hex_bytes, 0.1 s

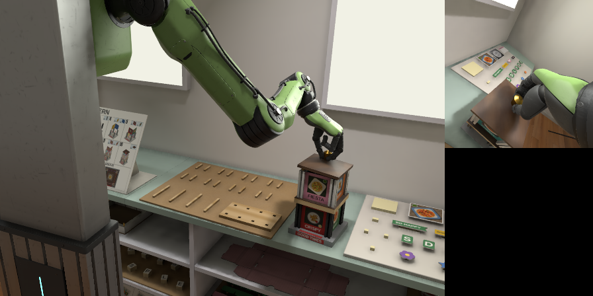R 308 432 1097, 1 100 0, 92 -1 -40, 8, tips 16 35 123, 24 61 125, 7 54 124, -10 43 56. Base. Camera 685, 0 35 94, 100 -1 0

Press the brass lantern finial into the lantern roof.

8037F67E6800800800FF3800800800800800800800800800800800800800800800
